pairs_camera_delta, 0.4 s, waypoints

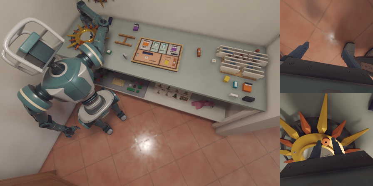R -483 -656 1327, 5 40 92, 97 -25 6, 34. L -718 438 1491, 5 42 91, 69 -67 27, 110. Base. Camera 1796, -5 -40 -91

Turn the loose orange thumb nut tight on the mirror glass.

R: position x=+0 y=+0 z=+0 rotation rx=+0.0 ry=+0.1 rz=+0.2 grip=-19
